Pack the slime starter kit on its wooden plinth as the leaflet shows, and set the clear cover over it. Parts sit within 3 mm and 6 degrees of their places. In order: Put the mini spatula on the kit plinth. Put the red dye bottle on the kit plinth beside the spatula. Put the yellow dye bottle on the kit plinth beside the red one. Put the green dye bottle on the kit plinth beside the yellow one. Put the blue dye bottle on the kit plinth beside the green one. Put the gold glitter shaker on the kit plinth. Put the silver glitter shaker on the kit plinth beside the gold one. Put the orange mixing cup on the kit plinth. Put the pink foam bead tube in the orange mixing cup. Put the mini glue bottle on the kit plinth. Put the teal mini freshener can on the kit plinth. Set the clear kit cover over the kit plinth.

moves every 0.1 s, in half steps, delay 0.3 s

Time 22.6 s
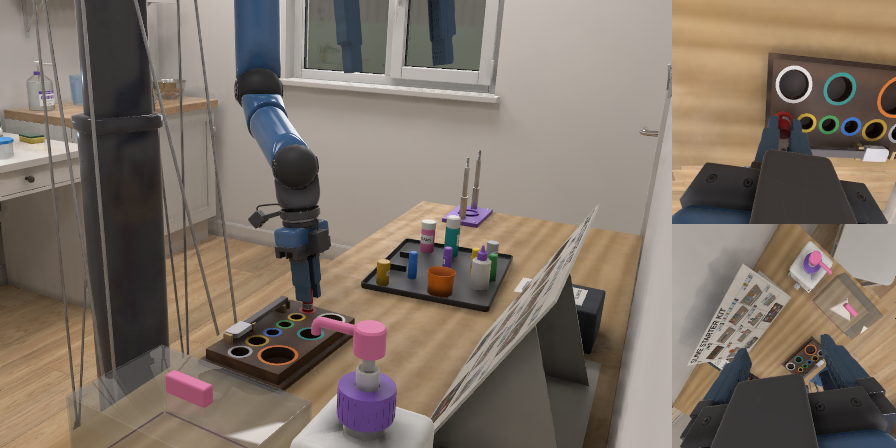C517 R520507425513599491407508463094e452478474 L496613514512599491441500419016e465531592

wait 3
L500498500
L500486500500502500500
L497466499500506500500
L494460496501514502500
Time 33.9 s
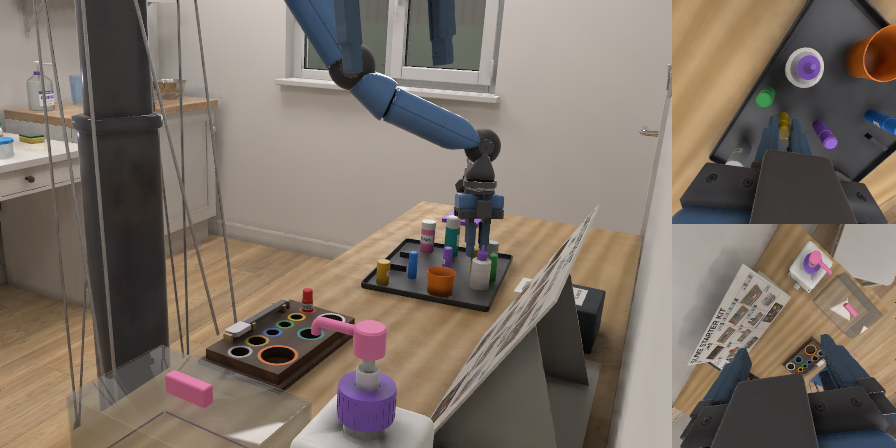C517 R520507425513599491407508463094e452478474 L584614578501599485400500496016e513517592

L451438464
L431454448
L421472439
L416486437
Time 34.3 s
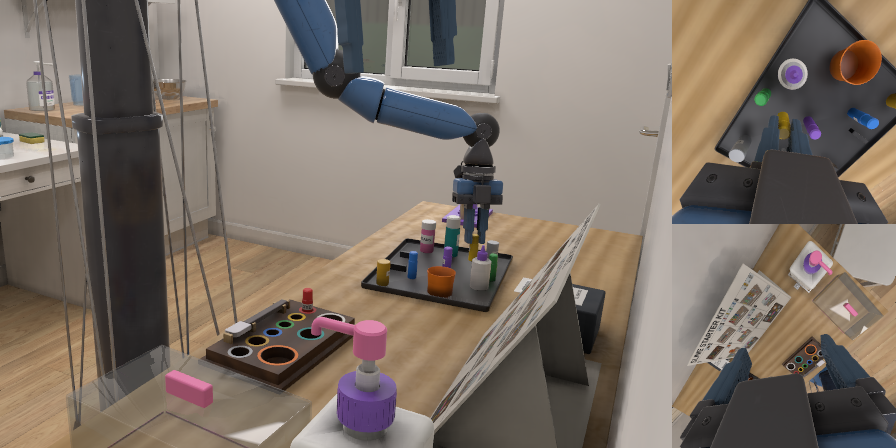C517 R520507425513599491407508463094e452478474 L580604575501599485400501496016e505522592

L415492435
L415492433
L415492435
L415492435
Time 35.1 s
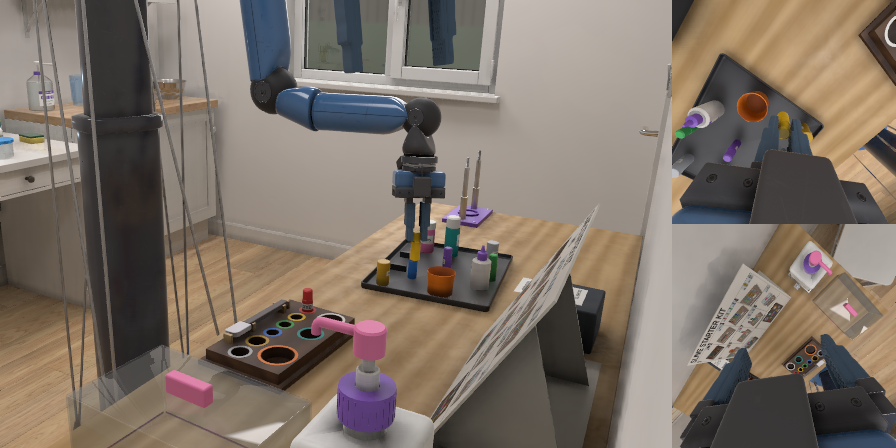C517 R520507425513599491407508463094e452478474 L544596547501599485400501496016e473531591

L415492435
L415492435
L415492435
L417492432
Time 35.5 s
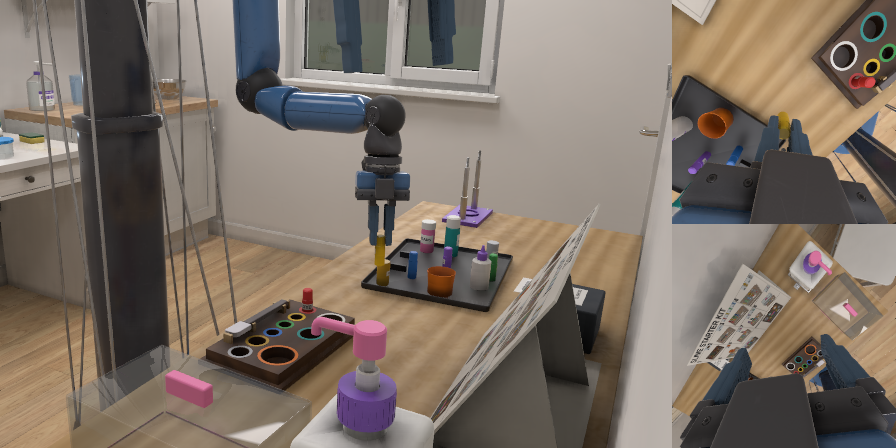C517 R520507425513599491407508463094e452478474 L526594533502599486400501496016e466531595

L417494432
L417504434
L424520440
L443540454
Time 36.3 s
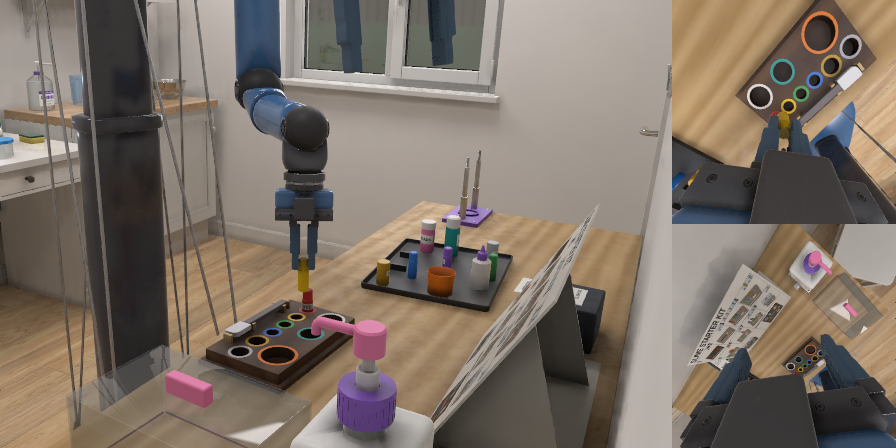C517 R520507425513599491407508463094e452478474 L492598508501599485400501496016e466531592

L500514500
hold
hold
hold
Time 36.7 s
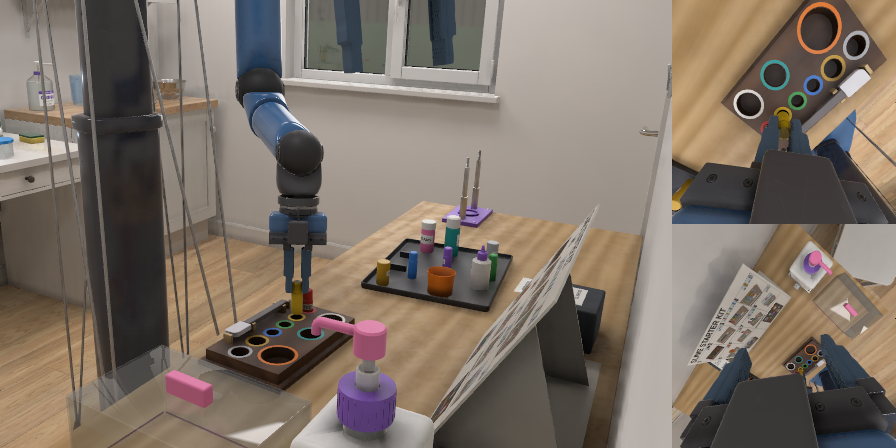C517 R520507425513599491407508463094e452478474 L491606506501599485400500496016e466531590

L498504501
L499506503
L500508500
L499512498
L499516498
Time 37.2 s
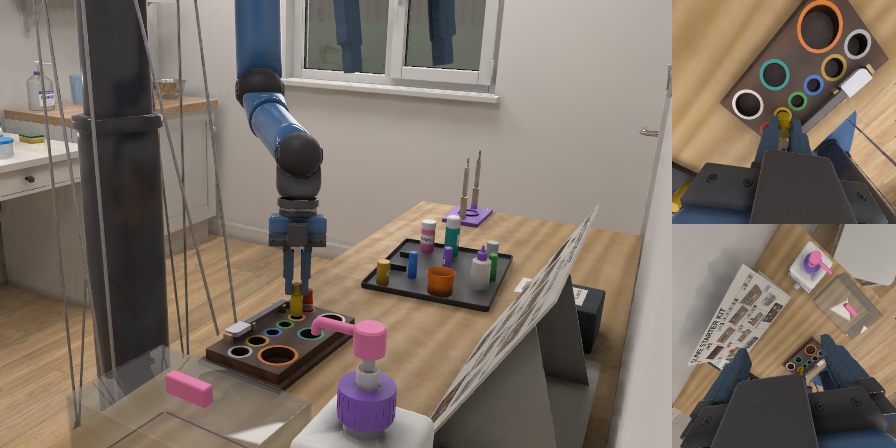C517 R520507425513599491407508463094e452478474 L491607507501599485400500496016e466531590

L500520500
L500518500
L498512501
L500506500
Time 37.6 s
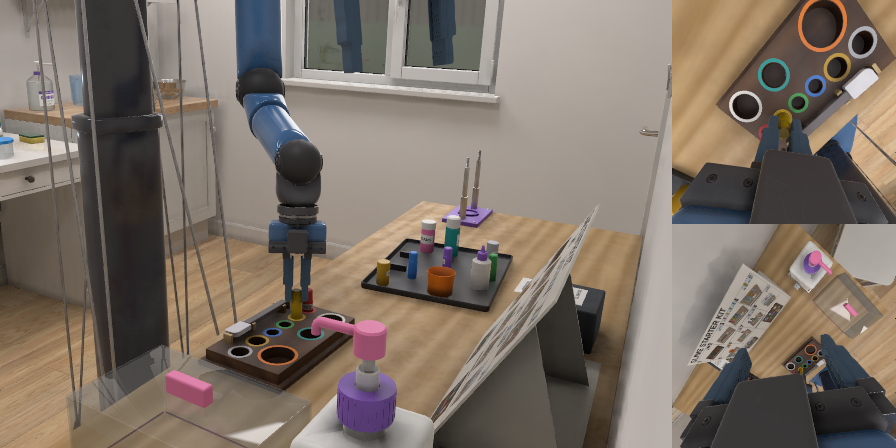C517 R520507425513599491407508463094e452478474 L491611506501599485400500496016e467531588

hold
hold
hold
L500502500500498500510
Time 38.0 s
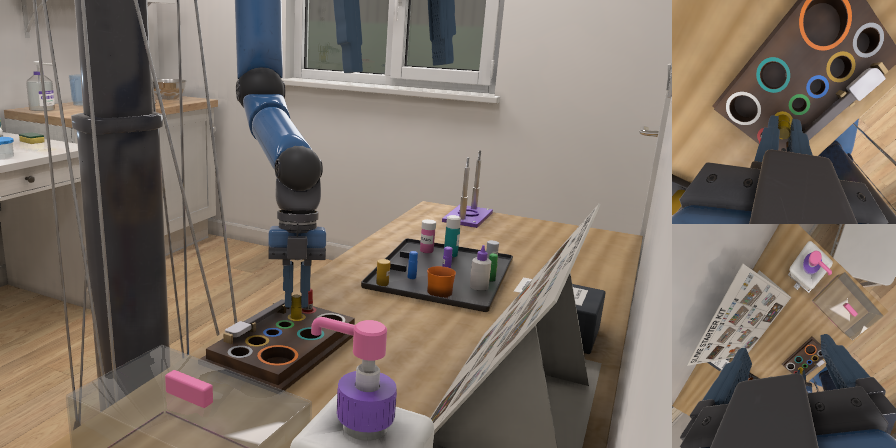C517 R520507425513599491407509463094e452478474 L491613506501599485400500496016e467531588

L500502500500498500507
L500502500500500500500
hold
L500494500
L502476504
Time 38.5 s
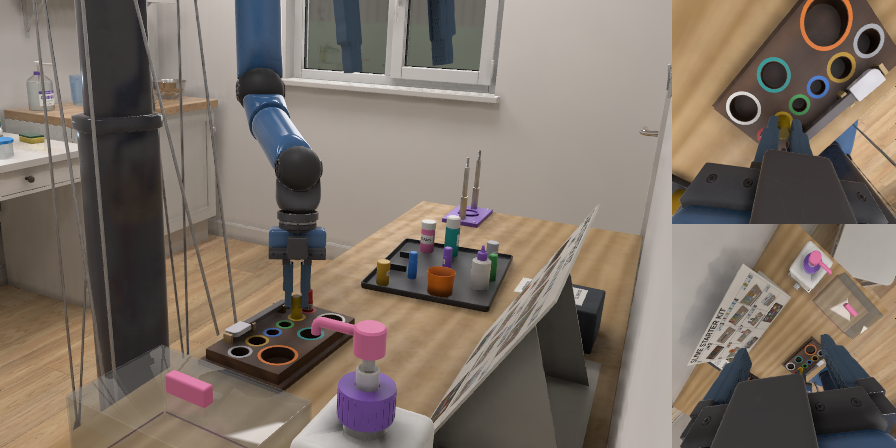C517 R520507425513599491407509463094e452478474 L491613506501599485400500495023e467531588

L507456508500498500500
L530446520500492500500
L555446536500486500500
L575462547500480500500
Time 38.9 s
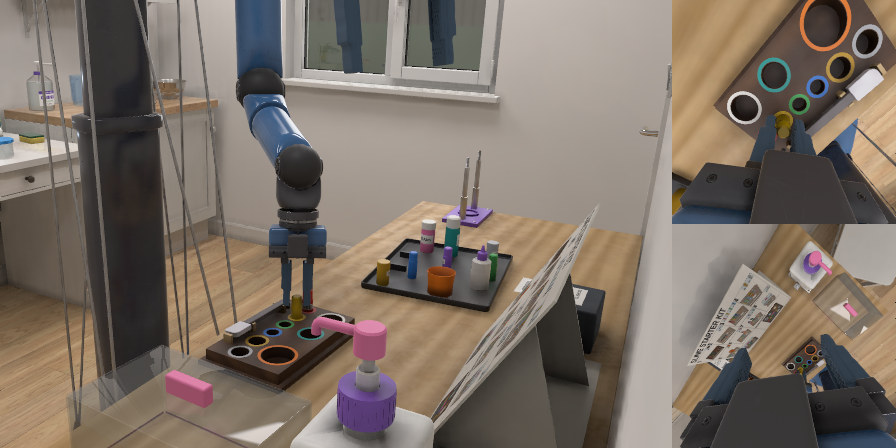C517 R520507425513599491407508463094e452478474 L491610507501599485400500495023e466531590

L587482555500478500506
L590490558502476499500
L592492558502476499500
L592494558502476499500
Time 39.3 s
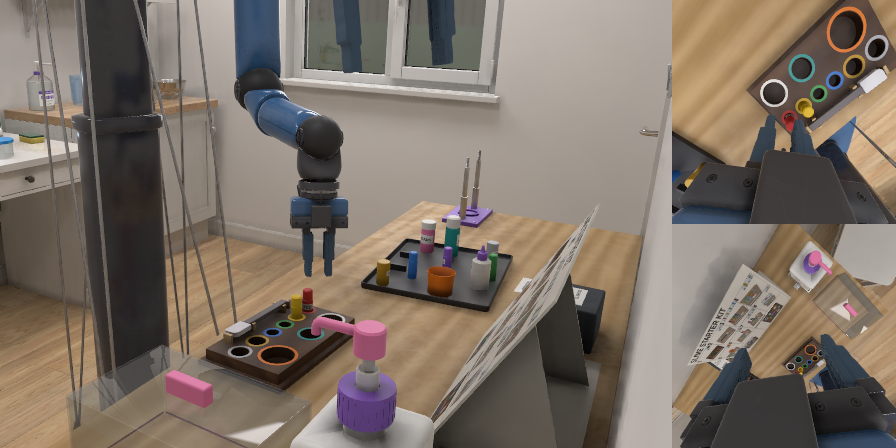C517 R520507425513599491407509463094e452478474 L502600513502599485401500486023e465531593

L590496558502476499500
L590494558499476498500
L591494560499476498500
L593494559502476499500
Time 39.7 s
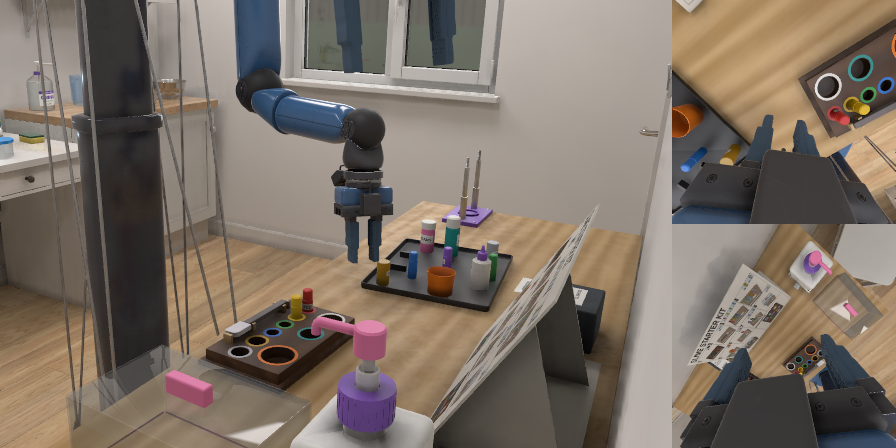C517 R520507425513599491407509463094e452478474 L522598526504599486405499468029e466531593

L593494559502476499500
L592494558502476499500
L590494558502476499500
L591494560502476499500
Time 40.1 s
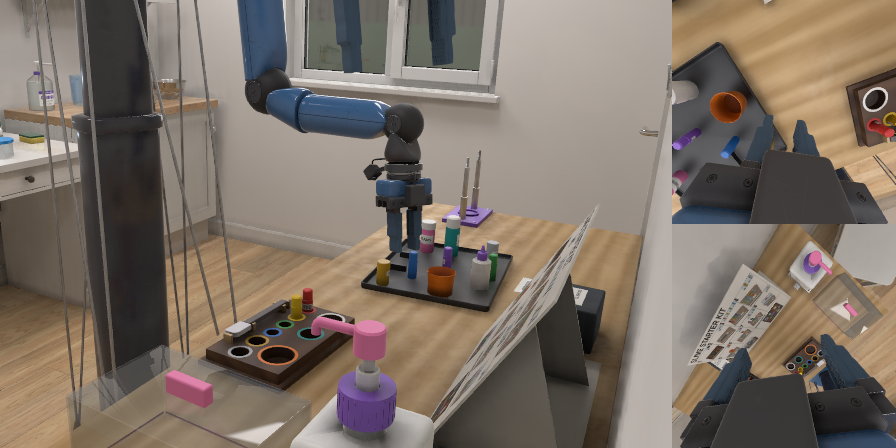C517 R520507425513599491407509463094e452478474 L542597539507599486412499452029e472531591

L591494560502476499500
L591494560501476497500
L590496558501476497500
L585502554500478500500
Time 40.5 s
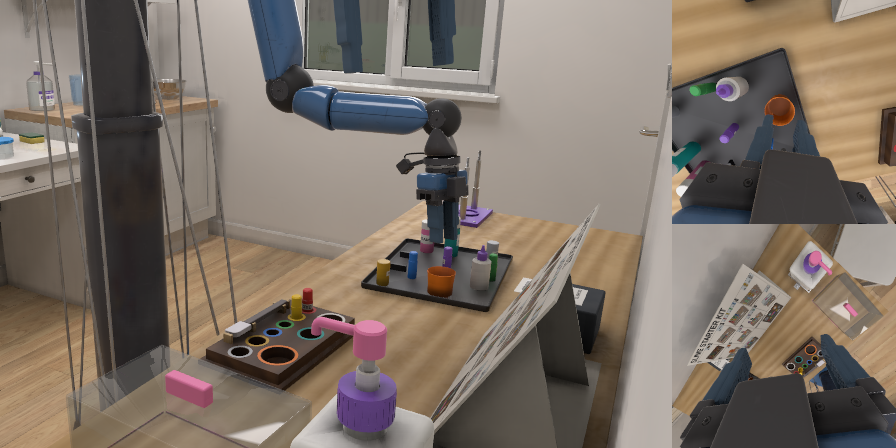C517 R520507425513599491407509463094e452478474 L563596551509599488423499437029e483529588

L576510549500480500500
L555524536502486499500
L535536523502492499500
L515534509
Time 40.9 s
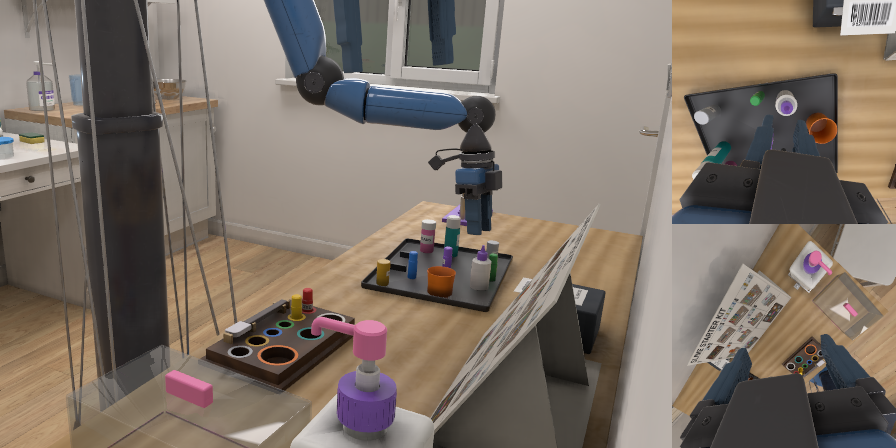C517 R520507425513599491407509463094e452478474 L582596564511599490435499424029e499524588

L503524503499498498500
L498510501
hold
hold
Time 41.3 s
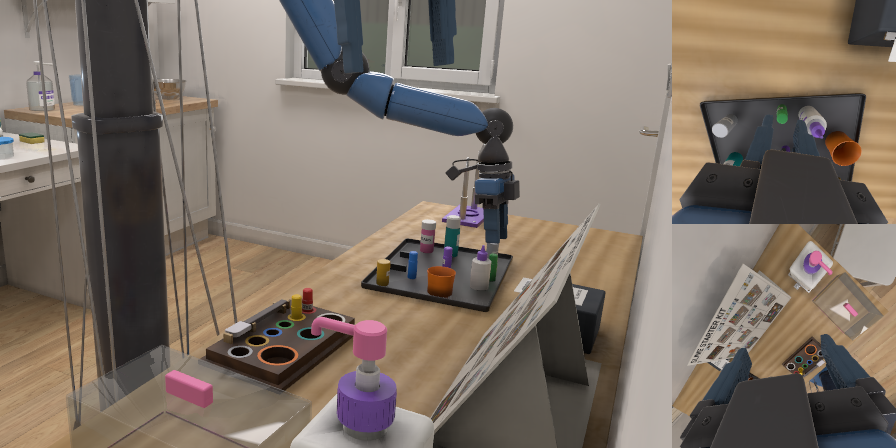C517 R520507425513599491407508463094e452478474 L591603569511599491441500419029e510519588

L500500500
hold
L500502500
L500516500
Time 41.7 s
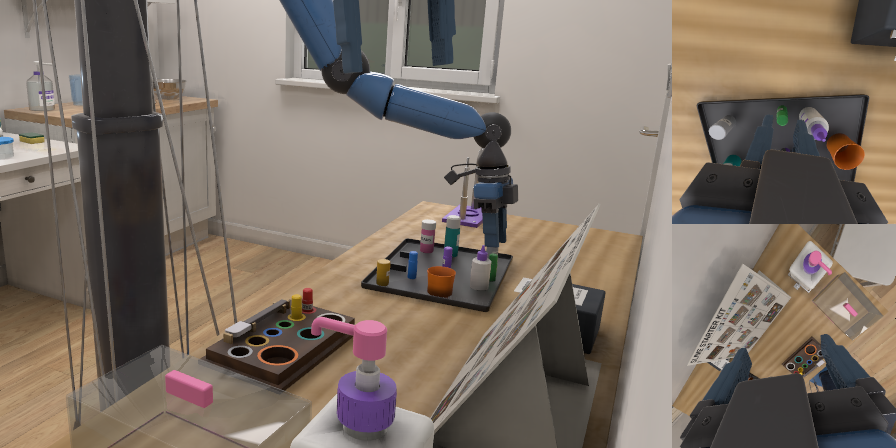C517 R520507425513599491407509463094e452478474 L591604570512599491441500419029e510519588

L500532500
L501536502
L501532502
L500526500
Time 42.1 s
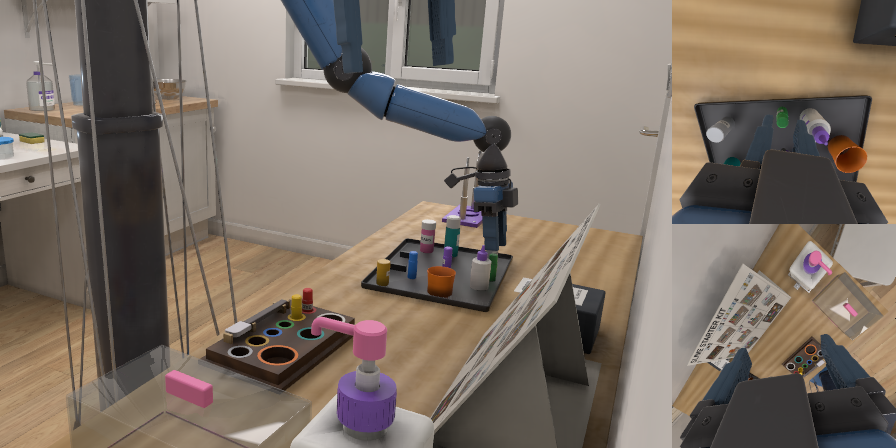C517 R520507425513599491407509463094e452478474 L591608569512599491441500419029e512518587

L500518500
hold
L500500500
hold
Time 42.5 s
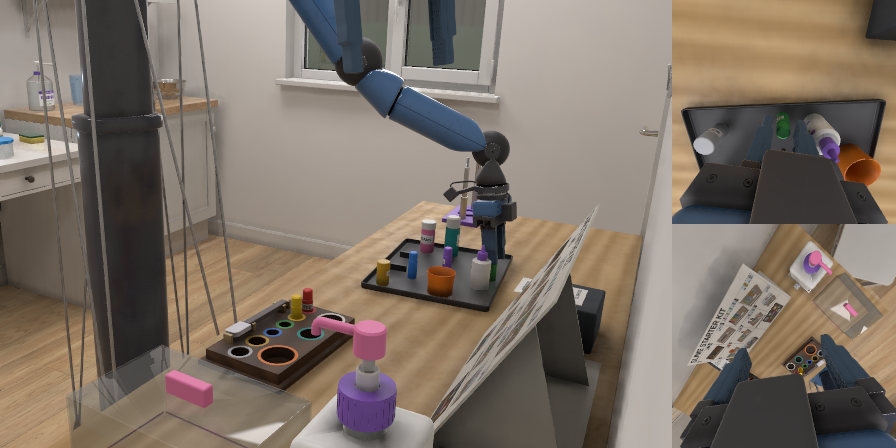C517 R520507425513599491407508463094e452478474 L591614570512599491441500419029e517514587

L500500500500500500483
hold
hold
hold
L498498501
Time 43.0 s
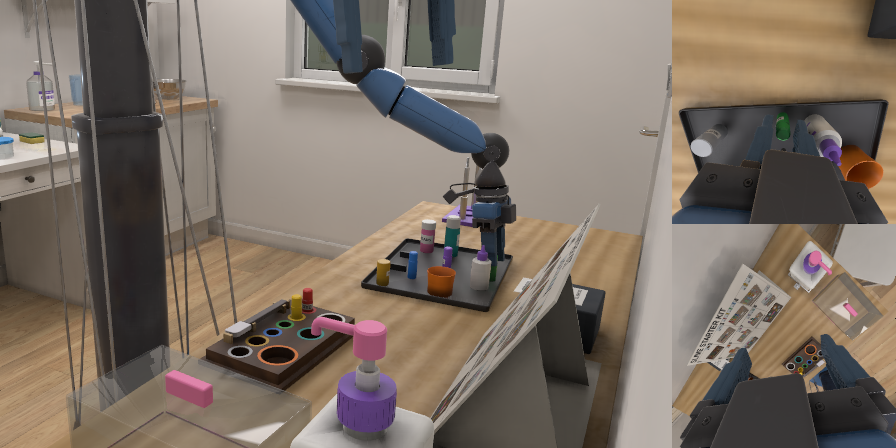C517 R520507425513599491407509463094e452478474 L591614570512599491441500419029e517514586

hold
L500496500
L500478500500500500493
L500454500500500500504
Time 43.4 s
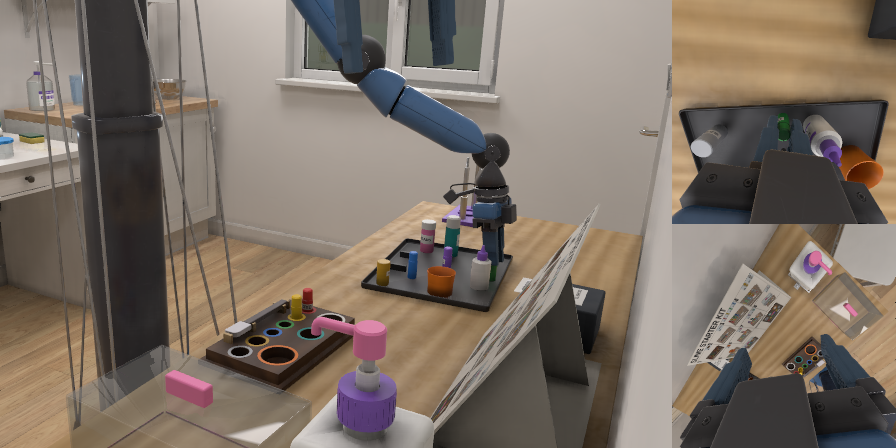C517 R520507425513599491407508463094e452478474 L591614570512599491441500419018e517514586

L498428501
L495410498
L480408487
L462416475
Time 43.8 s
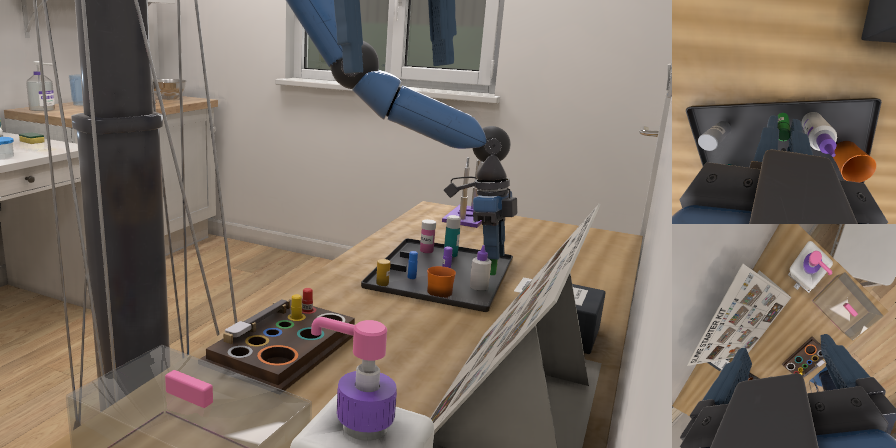C517 R520507425513599491407508463094e452478474 L592609570512599491441500419017e513517587

L440442459
L424468446
L416490441
L413504440
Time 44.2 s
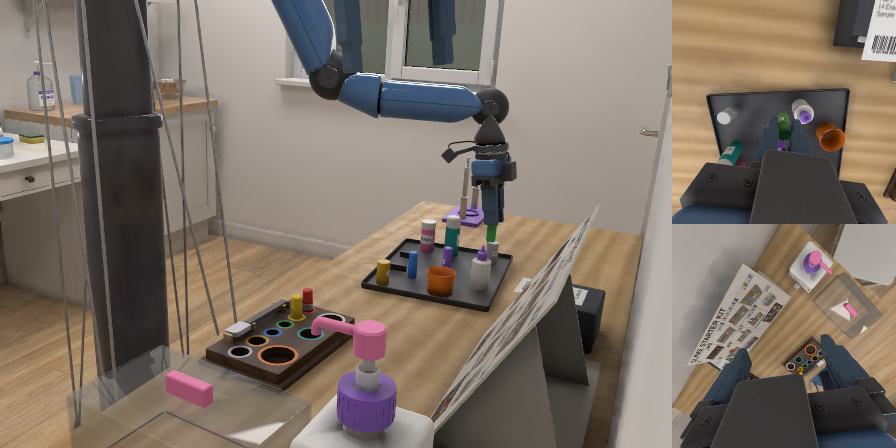C517 R520507425513599491407508463094e452478474 L587590567513599491441500419018e502523588

L411510441
L413508440
L413508440
L414508442
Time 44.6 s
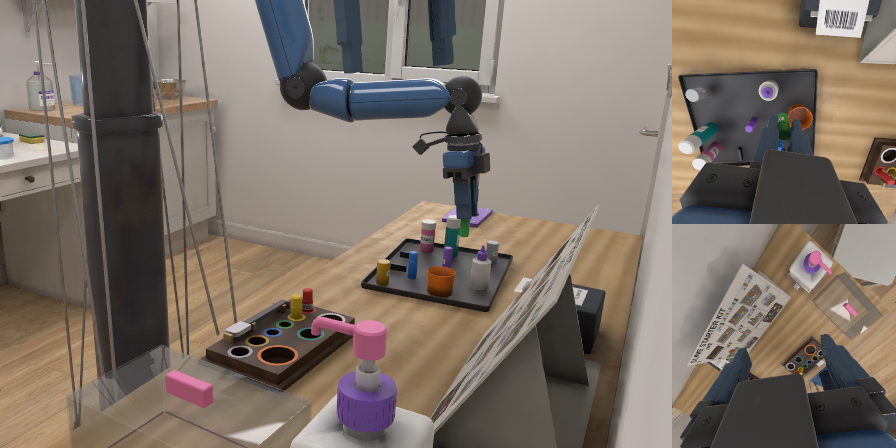C517 R520507425513599491407508463094e452478474 L569586555512599491441500419018e487528587

L414508442
L413508440
L415508439
L416508441
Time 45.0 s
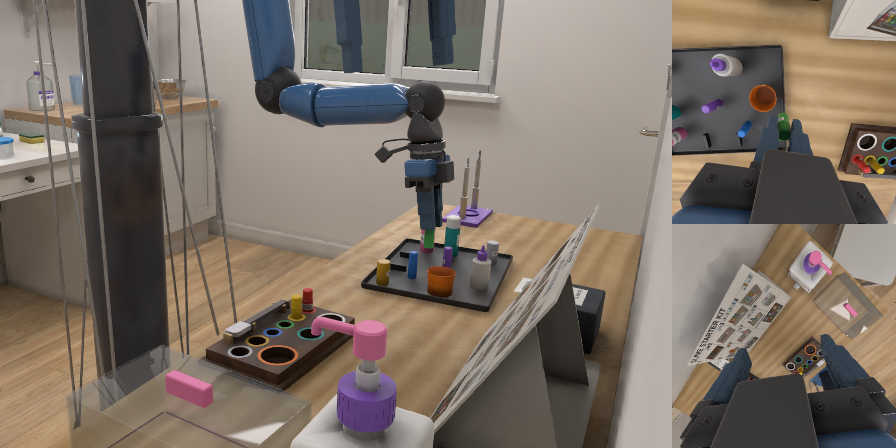C517 R520507425513599491407508463094e452478474 L550588542512599491441500419018e475531589

L416508441
L413510440
L413508440
L414508442
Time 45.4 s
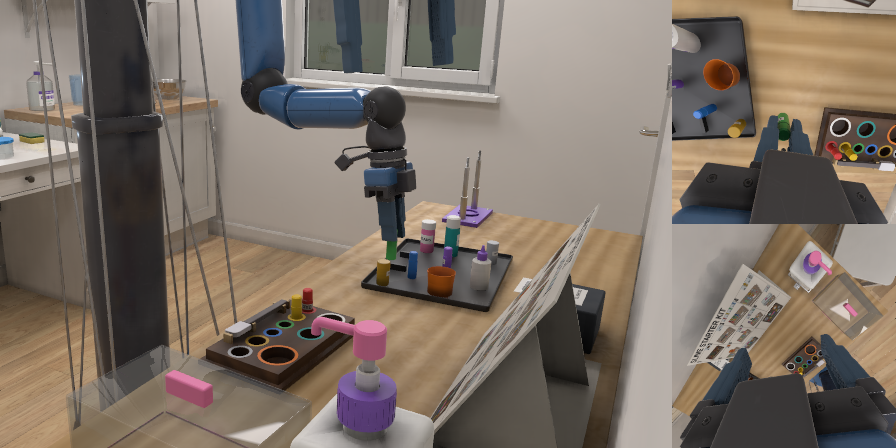C517 R520507425513599491407508463094e452478474 L531590529513599491441500419018e468531592

L413508440
L413510440
L416516441
L421524444
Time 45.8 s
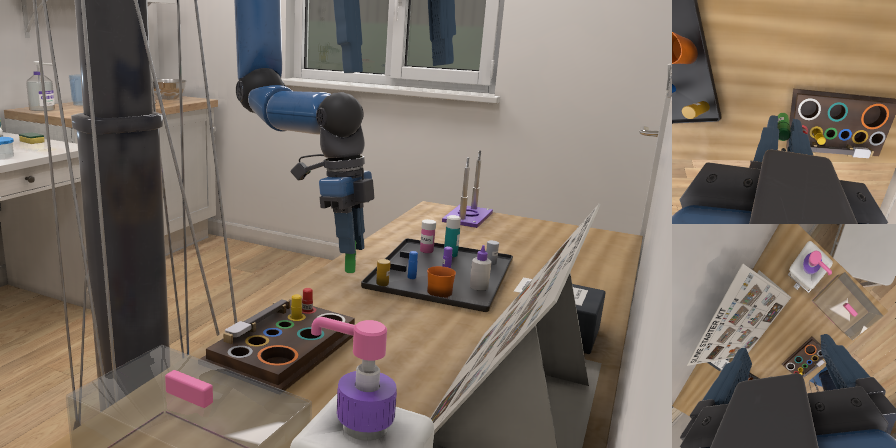C517 R520507425513599491407508463094e452478474 L509592515513599491441500419018e466531591

L436536455
L455548469
L475548482
L491538493500500500500
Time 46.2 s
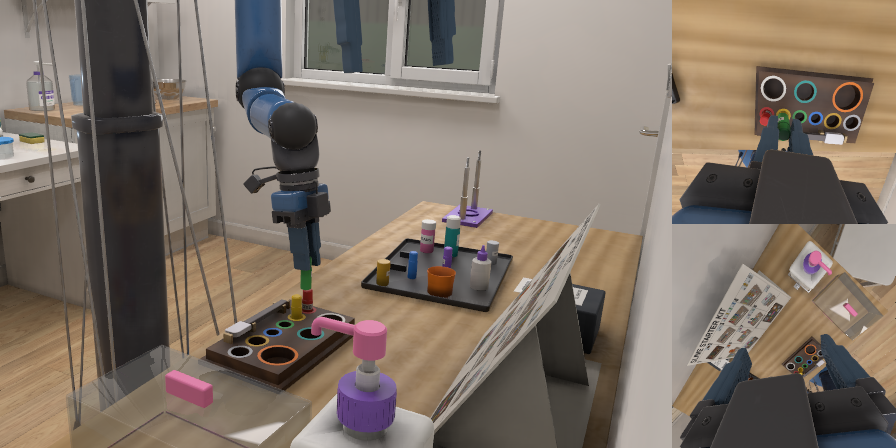C517 R520507425513599491407508463094e452478474 L491596502513599491441500419018e467531585

L499524498
L500512500
L501506502
hold
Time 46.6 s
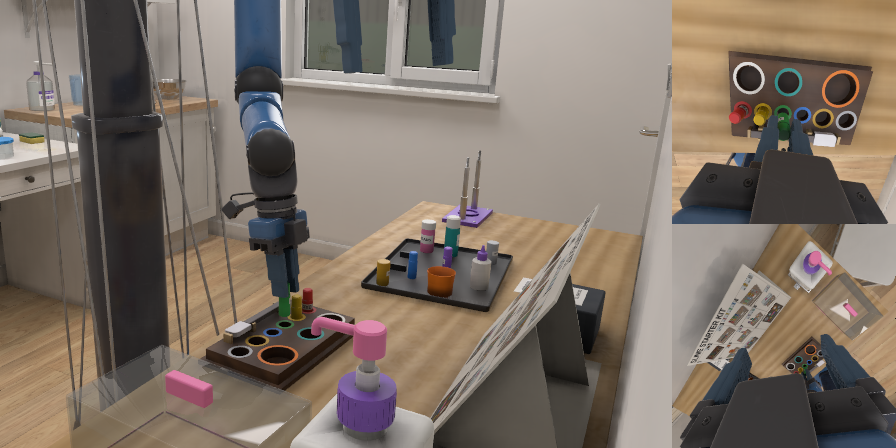C517 R520507425513599491407508463094e452478474 L487605499512599491441500419018e467530581

hold
hold
L500500500
L500502500
L500508500
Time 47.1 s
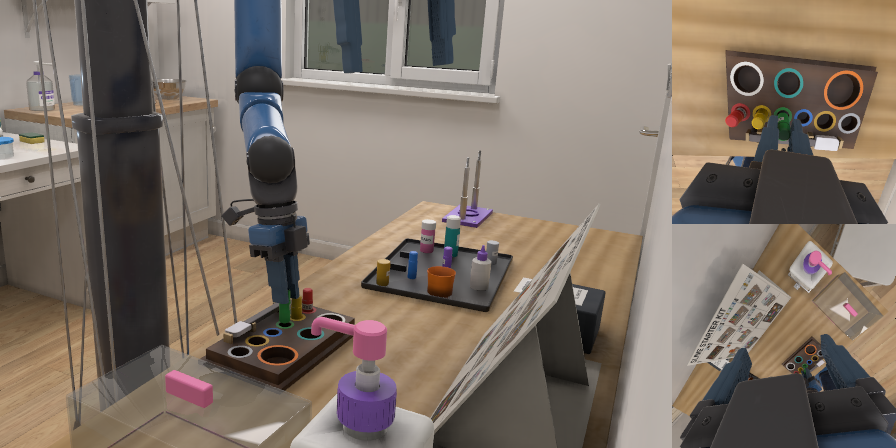C517 R520507425513599491407509463094e452478474 L487607499512599491441500419018e467530581

L500512500
L500516500
L500520500
L500518500
L500512500
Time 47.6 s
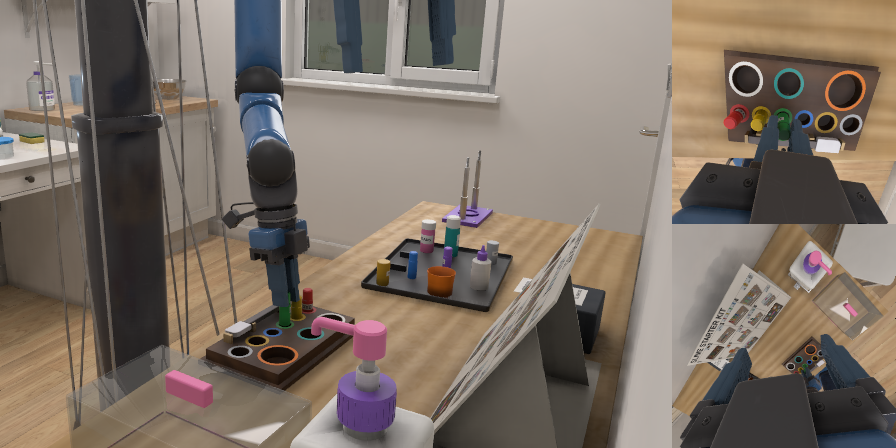C517 R520507425513599491407508463094e452478474 L487609499512599491441500419018e467530580

hold
hold
hold
L500500500500500500510
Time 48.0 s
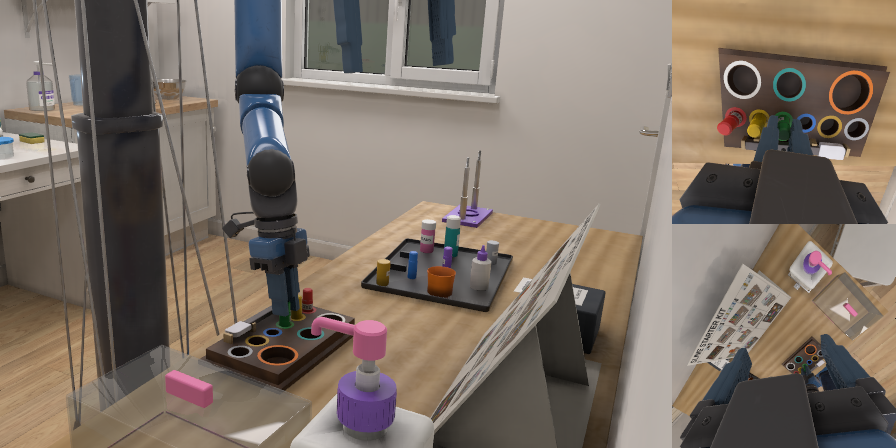C517 R520507425513599491407508463094e452478474 L487613499512599491441500419018e467530579

L500500500500500500506
hold
hold
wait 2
L498496501
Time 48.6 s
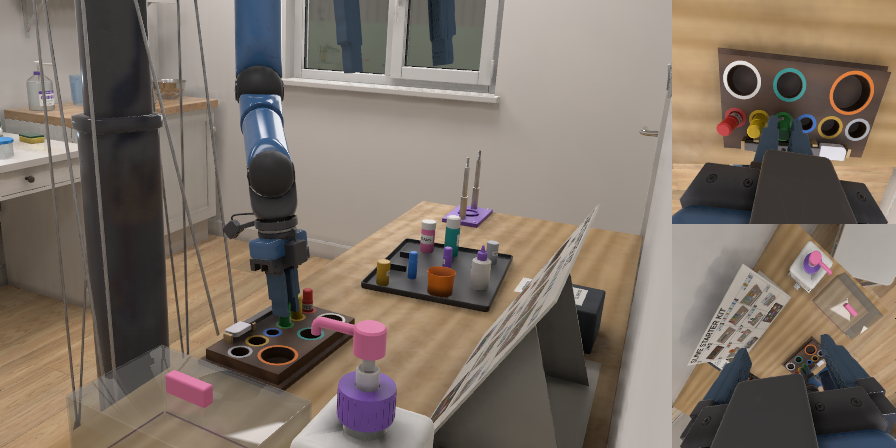C517 R520507425513599491407508463094e452478474 L487613499512599491441500419020e467530579

L501478502
L505458507
L522448528500498500500
L542448550
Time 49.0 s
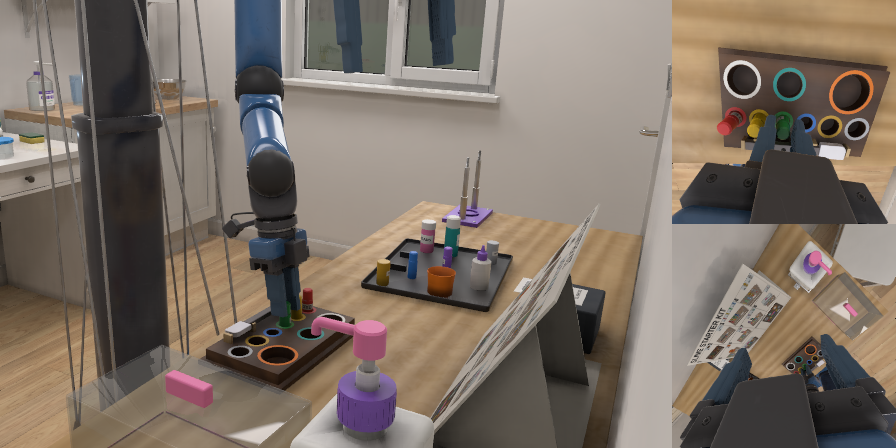C517 R520507425513599491407508463094e452478474 L487612499512599491441500419024e467530579

L557462567500496500500
L566480577500494500506
L569492580
L569496580502496499500
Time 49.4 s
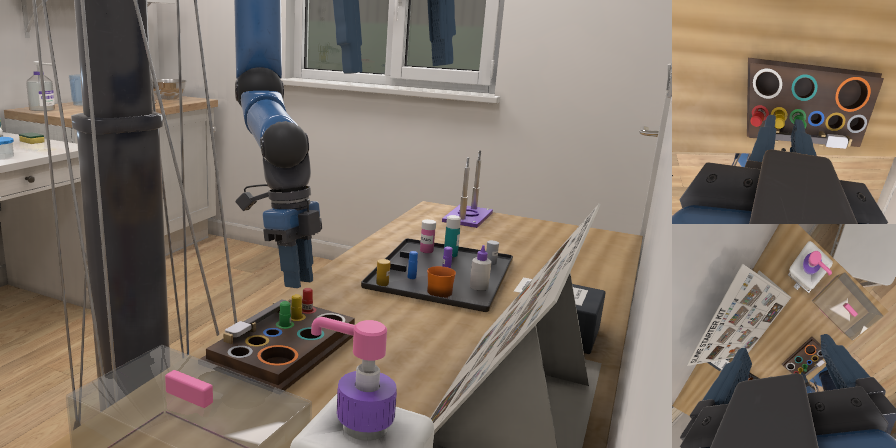C517 R520507425513599491407509463094e452478474 L493601506512599491442500418024e466531587

L567498581502494499500
L569498580502494499500
L569496580501494497500
L568496583
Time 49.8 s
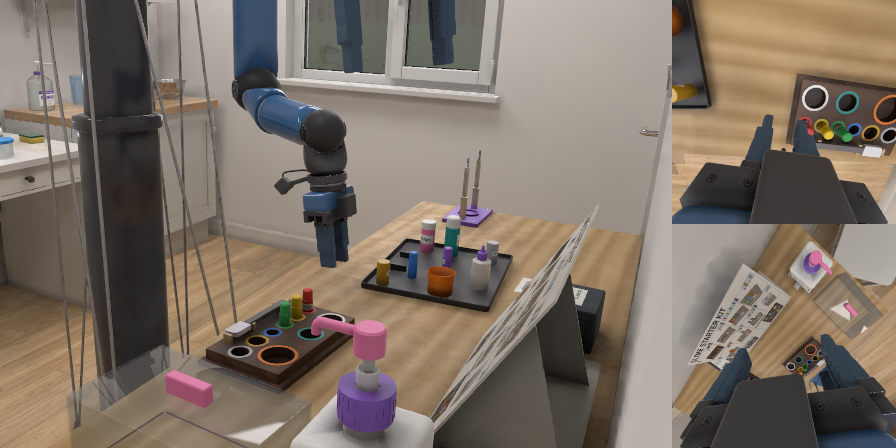C517 R520507425513599491407509463094e452478474 L509599524512599491445499416030e463531597

L570496582502496499500
L570498582502494499500
L569498580502494499500
L569498580502494499500
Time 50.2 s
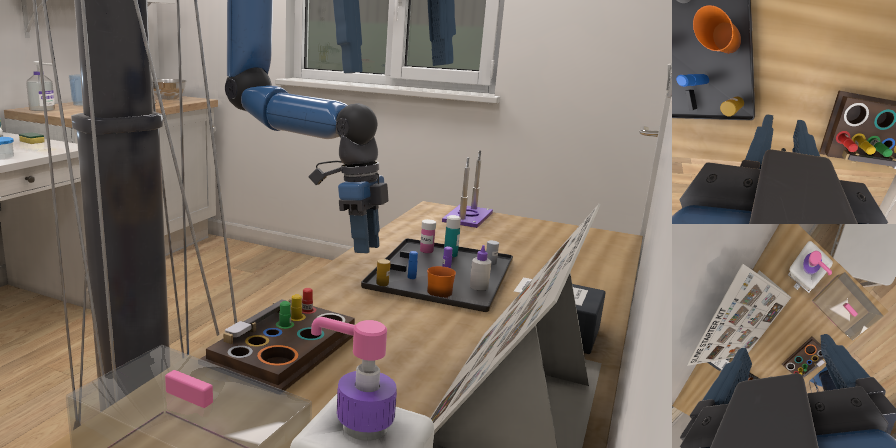C517 R520507425513599491407509463094e452478474 L526598543512599492449499414030e459531600

L565500575
L558506569502496499500
L547516557
L534524540499498498500
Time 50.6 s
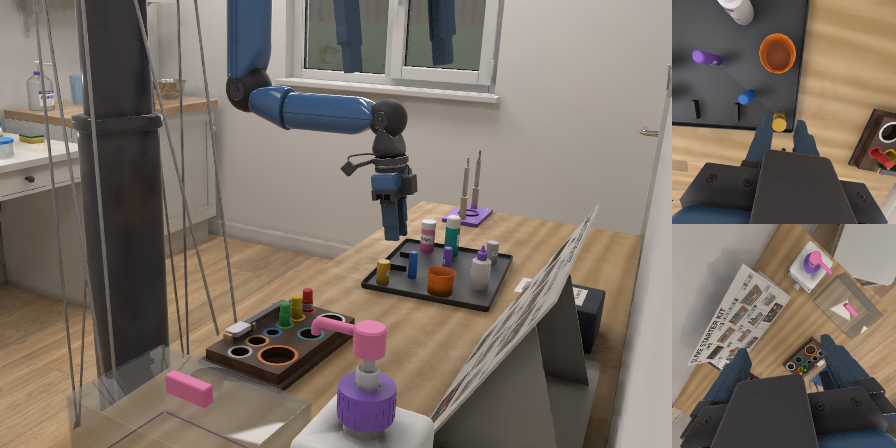C517 R520507425513599491407509463094e452478474 L539597559513599492452499412030e460531598

L518526523
L507522508502498499500
L501512502
hold
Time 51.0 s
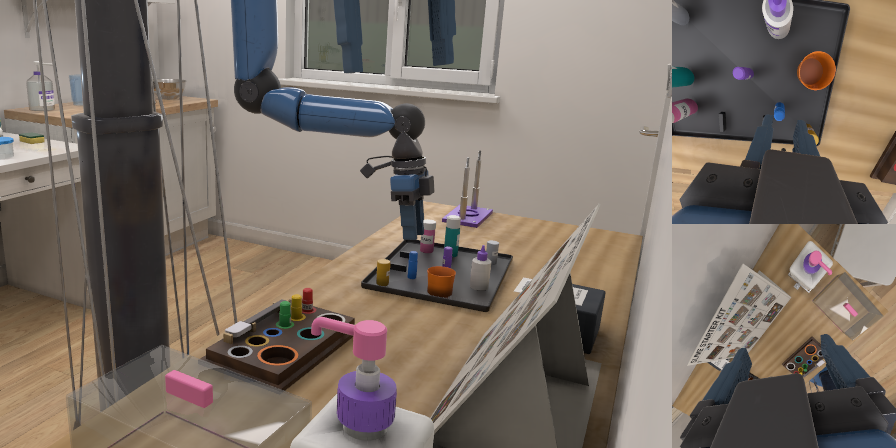C517 R520507425513599491407508463094e452478474 L549601569513599492453499411030e464531596

hold
L500500500
L500504500
L500518500
L502532499
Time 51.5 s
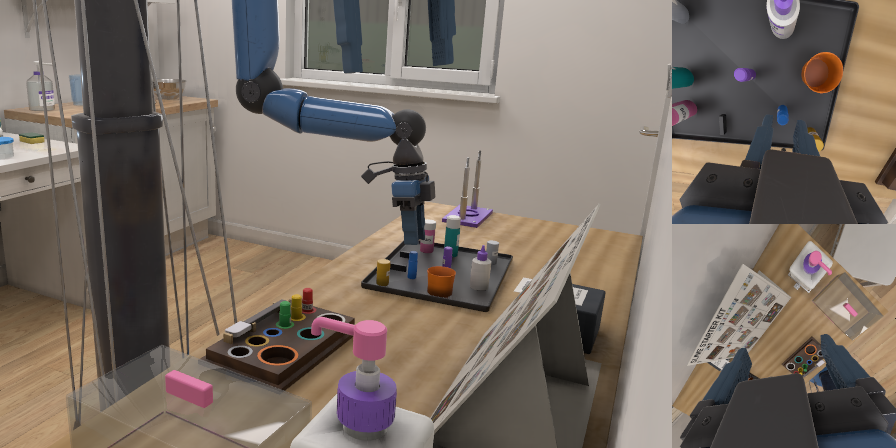C517 R520507425513599491407509463094e452478474 L549604570513599493454500411030e465531595

L502534499
L500532500
L501526502
L501518502
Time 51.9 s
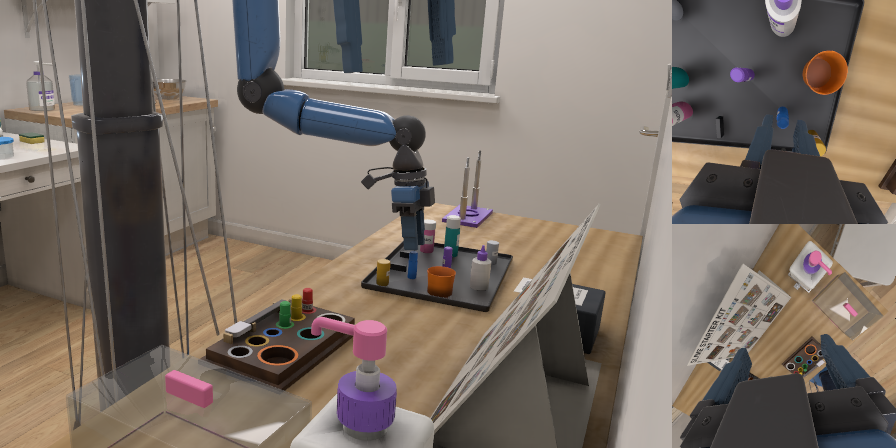C517 R520507425513599491407508463094e452478474 L549608570513599493454500411030e467531595

hold
hold
L500500500500500500483
hold
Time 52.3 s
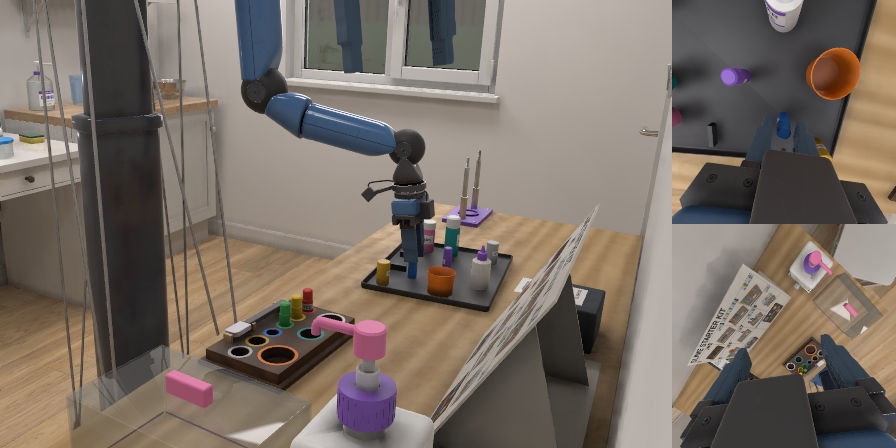C517 R520507425513599491407508463094e452478474 L549614570513599493454500411030e468531594

hold
hold
hold
hold
